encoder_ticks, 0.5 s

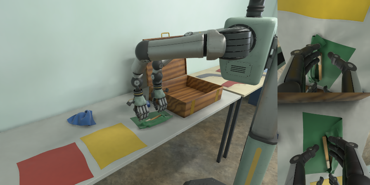R joints 82 2 -120 71 -60 11 -4, 492 4 58, -16 4 -99, -96 24 16, 25, tips 0 -22 145, 23 21 147, 0 21 147, -23 21 146. L joints 82 17 -121 70 -64 10 -50, 535 164 55, -17 4 -98, 95 -24 -18, 21, tips 0 20 145, 23 -19 147, 0 -19 146, -23 -18 147. Torso joints 840. Base. Camera -56 1012 684, 53 -74 -41, -81 -59 2
2981,2070,685,2854,1367,2171,1999,25,0,-22,145,23,21,147,0,21,147,-23,21,146,2986,2242,676,2839,1315,2167,1484,21,0,20,145,23,-19,147,0,-19,146,-23,-18,147,840,0,0,2048

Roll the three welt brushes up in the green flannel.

3047,2100,699,2985,1357,2084,2079,33,0,-26,145,23,24,147,0,25,147,-23,24,146,3039,2326,707,2992,1339,2072,1535,33,0,26,145,23,-25,147,0,-25,146,-23,-24,147,840,0,0,2048
